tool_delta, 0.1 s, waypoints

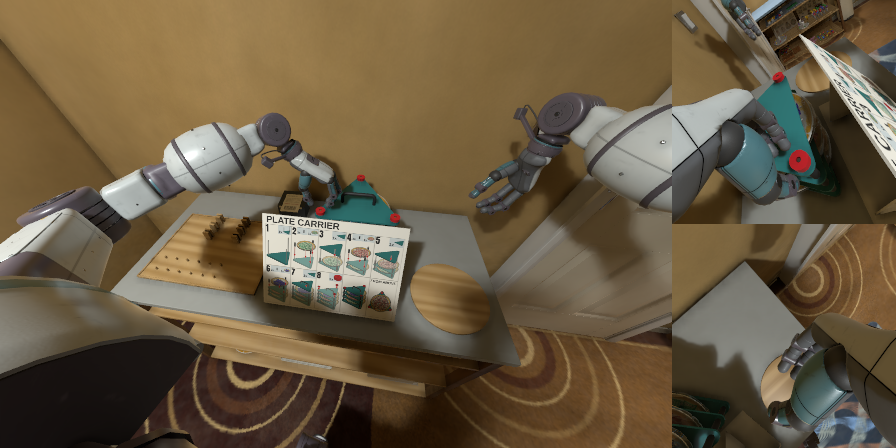R 422 418 508, -71 70 -8, 70 71 4, 44, tips 22 26 153, 30 90 154, 6 90 154. L -53 473 563, 0 100 -1, -100 0 2, 37, tips 21 -29 153, 30 -86 155, 5 -87 155. Base. Head 22 46. Camera 708, 0 72 70, 100 0 0

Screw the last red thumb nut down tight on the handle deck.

R500500500500500500501t500500500i500500500m500501500 L497500510500499495501t500500500i500500500m500500500 B500499500 E498500
